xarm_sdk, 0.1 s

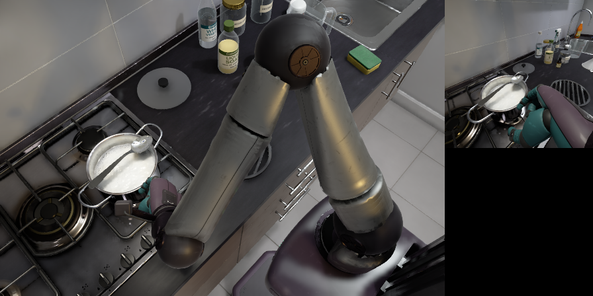R 441 244 174, 53 33 -78, 52 -86 -1, 23, tips 15 21 124, 15 74 126, 6 43 74, -10 41 66, -22 39 59. Camera 91 348 935, 35 -37 -86, -72 -70 1
arm.set_servo_cartesian([441.4, 243.6, 173.6, -179.1, -39.0, 30.5])
arm.set_gripper_position(202)
arm.move_thumb(14.9, 20.7, 124.1)
arm.move_index(14.8, 73.6, 125.7)
arm.move_middle(6.4, 43.4, 73.7)
arm.move_ring(-9.7, 40.7, 65.7)
arm.move_little(-21.6, 39.3, 59.4)

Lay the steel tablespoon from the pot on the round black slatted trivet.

arm.set_servo_cartesian([472.9, 220.9, 188.6, -179.7, -39.1, 48.9])
arm.move_thumb(14.9, 20.1, 124.8)
arm.move_index(15.2, 74.0, 125.5)
arm.move_middle(6.4, 43.6, 73.9)
arm.move_ring(-9.7, 39.8, 66.0)
arm.move_little(-21.3, 39.2, 59.1)
